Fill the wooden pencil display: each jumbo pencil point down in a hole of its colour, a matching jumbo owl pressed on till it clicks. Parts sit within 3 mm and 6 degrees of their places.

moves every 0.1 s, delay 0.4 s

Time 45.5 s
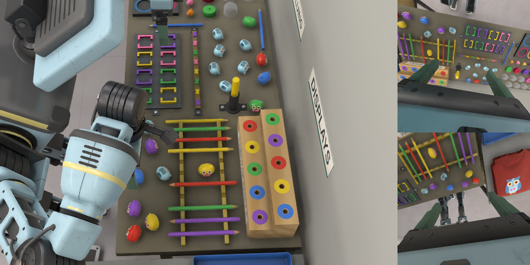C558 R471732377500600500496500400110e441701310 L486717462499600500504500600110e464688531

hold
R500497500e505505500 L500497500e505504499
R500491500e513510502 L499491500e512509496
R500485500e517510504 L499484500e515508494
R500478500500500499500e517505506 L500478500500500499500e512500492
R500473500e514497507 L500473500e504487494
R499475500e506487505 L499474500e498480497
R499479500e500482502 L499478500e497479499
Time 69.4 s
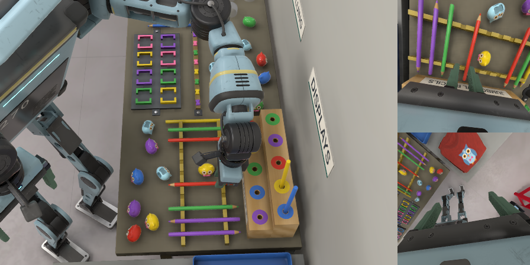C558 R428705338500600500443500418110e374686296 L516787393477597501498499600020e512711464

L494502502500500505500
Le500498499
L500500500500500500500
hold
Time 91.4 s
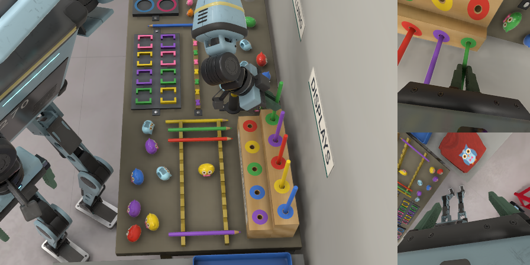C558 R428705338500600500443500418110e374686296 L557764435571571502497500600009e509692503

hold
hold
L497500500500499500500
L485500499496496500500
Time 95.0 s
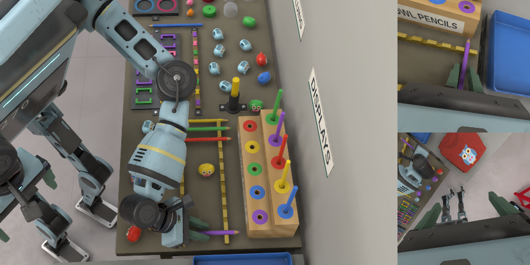C558 R428705338500600500443500418110e374687296 L510797361571571503503501400021e491732429

L500498500
L500490500505505501500
L501480500513512501500
L504474501523523500500
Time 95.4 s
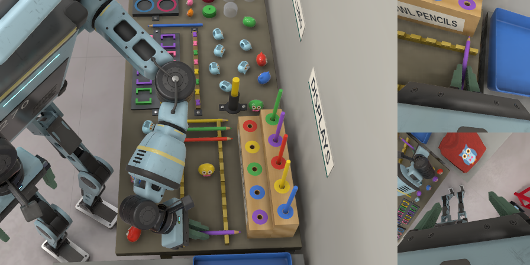C558 R428705338500600500443500418110e374686296 L510799361571571503503501400009e491732429

L506472501532532501500
L510472502536536501500
L513474503537537501500
L516475503537537501500
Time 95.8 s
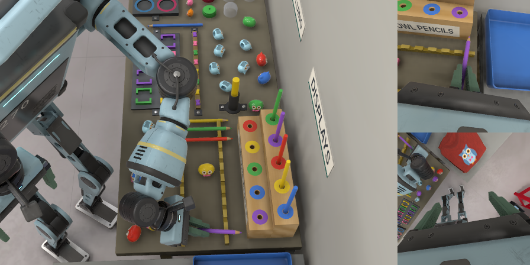C558 R428705338500600500443500418110e374686296 L510793361570571503489515402009e492728429

L519477503537536501500
L521478504537536501500
L521478504536537501500
L521479504536537501500
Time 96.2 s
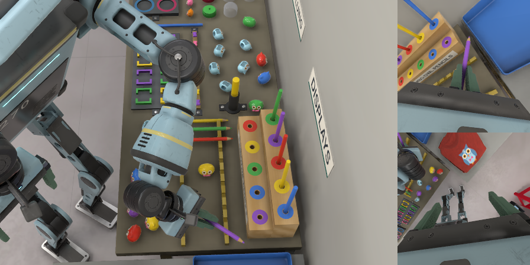C558 R428705338500600500443500418110e374686296 L515781362571571503443559442009e496714429

L521480504537537501500
L523482504537537501500
L525484504537536501500
L526488505536536501500
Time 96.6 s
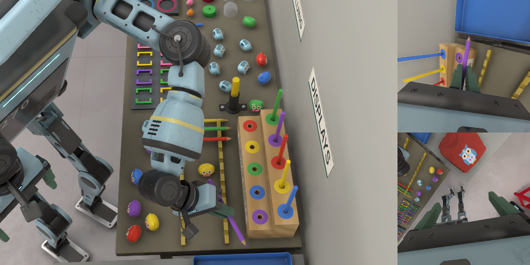C558 R428705338500600500443500418110e374686296 L524771364571571502430569517009e498702431

L526491505535535501500
L523495504529529500500
L518498503523523500500
L510499502513513500500
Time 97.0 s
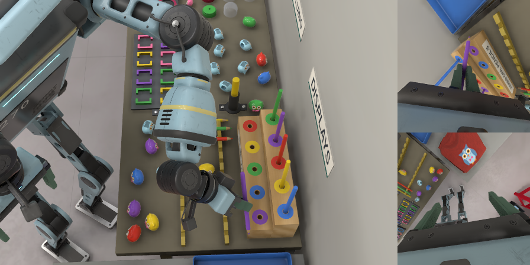C558 R428705338500600500443500418110e374686296 L535764366570571503458539582009e499693434

L503499500504504500500
L500500500501501500500
hold
hold
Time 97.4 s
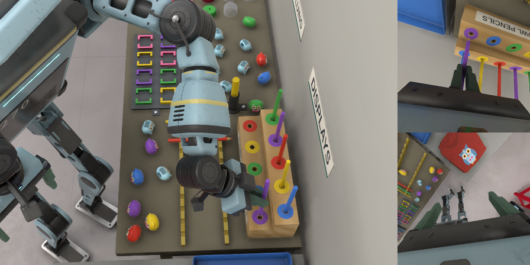C558 R428705338500600500443500418110e374686296 L544762368571571503495501600009e499690436

L500509500
L500519500
L500526499e502521497
L500528499e502523498
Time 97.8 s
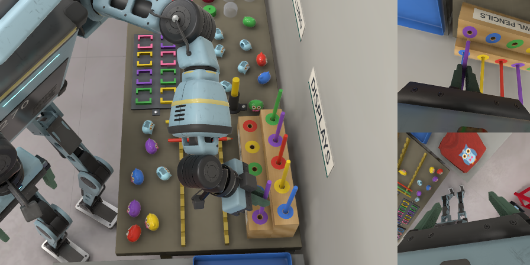C558 R428705338500600500443500418110e374686296 L544762368571571503497499600009e499690436

L500526501
L500520500
L500513500
L500505500500500500511
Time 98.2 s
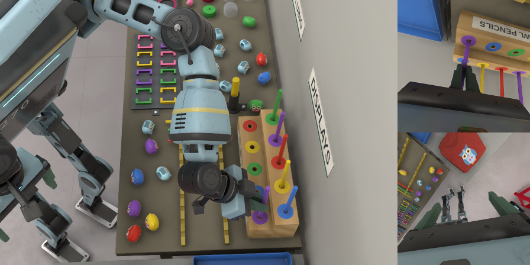C558 R428705338500600500443500418110e374686296 L544771367571571503497499600009e500695435

L500501500
hold
hold
L498500500
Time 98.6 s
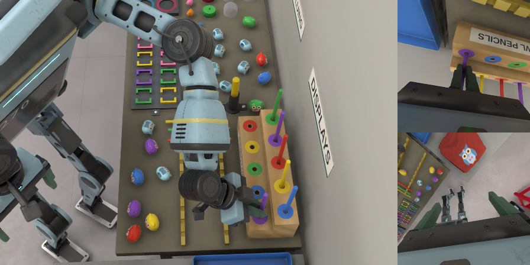C558 R428705338500600500443500418110e374686296 L544778368571571503497499600009e500702434

L485500500500500502500
L472501503500500504500
L467502517500500507500
L468502533500500511500
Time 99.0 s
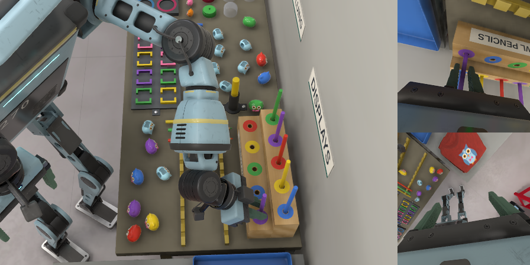C558 R428705338500600500443500418110e374686296 L544778368571571503497499600020e500702434

L476502545499500513500
L484503552499499513500
L487504554500499514500
L487503554500500514500
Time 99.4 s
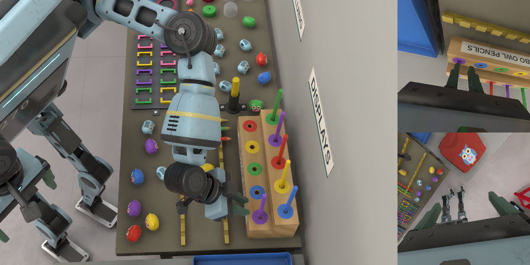C558 R428705338500600500443500418110e374687296 L532779372565576502497499600020e501699436

L487503554500500514500e510493554
L487502554500500513500
L486502554501500513500
L486503554500500514500e499507561
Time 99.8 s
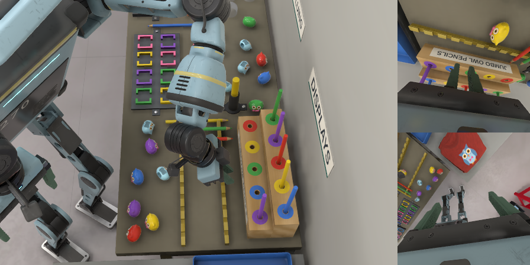C558 R428705338500600500443500418110e374687296 L524780395548588502497500600020e510694457

L487502553500500514500e495514565
L487502554500500513500e489513562
L486502553500500513500e483515562
L486501553500500513500e478516559
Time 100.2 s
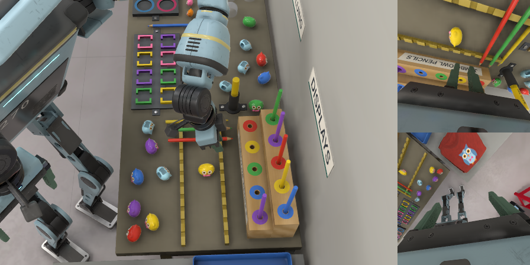C558 R428705338500600500443500418110e374687296 L519781416532595501497499600020e513692482

L487503554501499513500e474516555
L487502553501500513500e469515554
L487499553500500513500e465513549
L486500553500500513500
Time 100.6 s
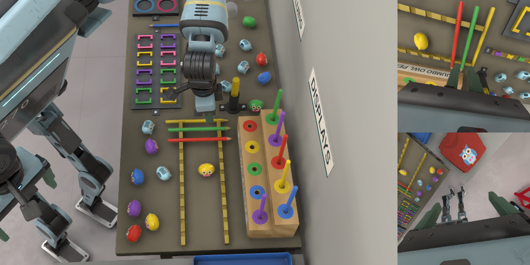C558 R428705338501600500443500418110e374686296 L512781442510600500497500600020e508698510

L486501553500500513500
L487501553500500513500
L487501553501500513500
L487501553501500513500
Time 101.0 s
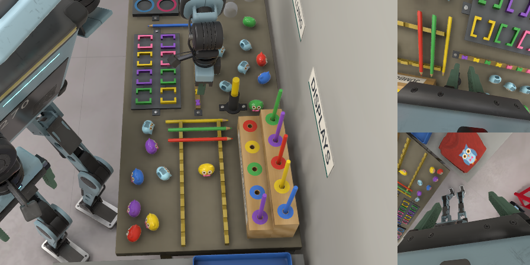C558 R428705338500600500443500418110e374686296 L506782466490599500497500600020e494704534

L487500553501500513500e464514519
L487500554500500513500e467509516
L487500553500500513500e474500512
L487500553501500513500e478495510
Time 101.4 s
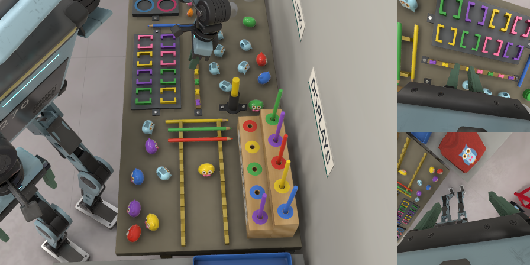C558 R428705338500600500443500418110e374686296 L500782486473596500497500600020e476711550

L488499553501500512500e484491507
Re498498500 L488500553500501513500e490486504
L488501553500501513500e496485502
L488504549501500512500e501488500
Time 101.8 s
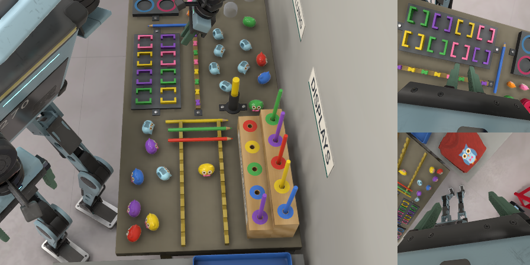C558 R428705338500600500443500418110e374687296 L493782513452588499497500600020e461715558

L492511535501500510500e510491497
L495519519500501508500e517496494
L499514507
L500505501501500501500
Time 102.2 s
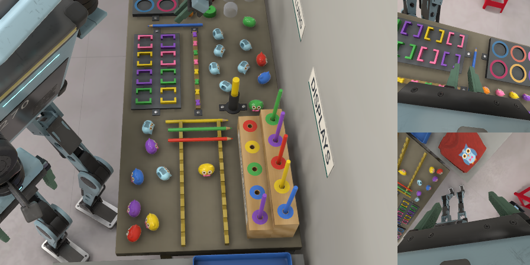C558 R428705338500600500443500418110e374686296 L487782536436577498497500600020e456710560

hold
hold
L500513499
L499525499
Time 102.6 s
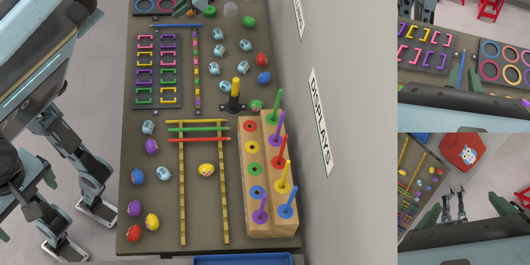C558 R429705338500600500443500418110e374686296 L485787544429570498497500600020e461708558

L500527499
L500524500
L500515500
L500506500
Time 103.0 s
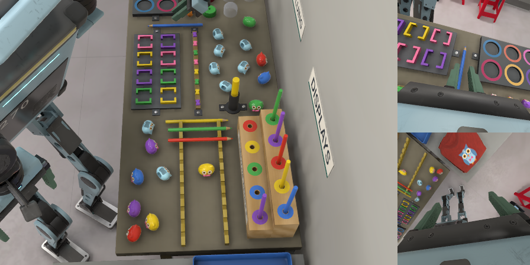C558 R428705338500600500443500418110e374686296 L485791544429570498497499600020e462708558

L500501500
hold
L500500500500500500487
hold
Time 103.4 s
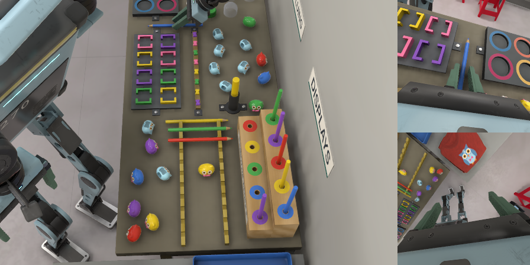C558 R428705338500600500443500418110e374686296 L485799544429570498497499600020e468709555

hold
hold
L500497500
L500485500
L501471499500500498500e479497510
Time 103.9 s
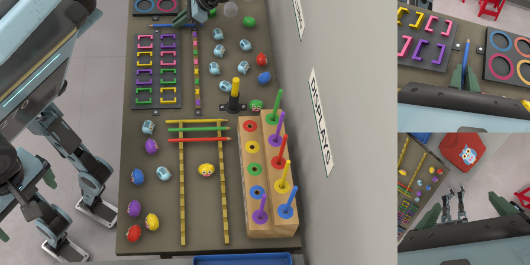C558 R428705338500600500443500418110e374686296 L485799544429570498497499600010e468709555

L503459494500500493500e466496514
L505453488500500488500e464495513
L508457476500500487500e472495509
L513466464500500487500e487494504
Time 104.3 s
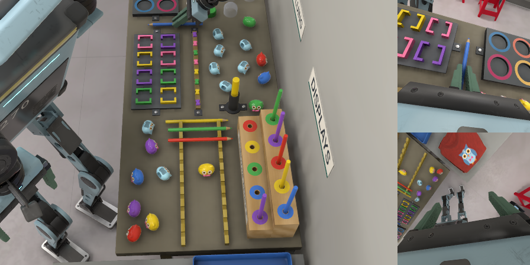C558 R429705338500600500443500418110e374686296 L485797544429570498497499600009e466708556

L517478454501500486500e503493499
L517489449501500487500
L518494447500500487500
L518496447499500486500
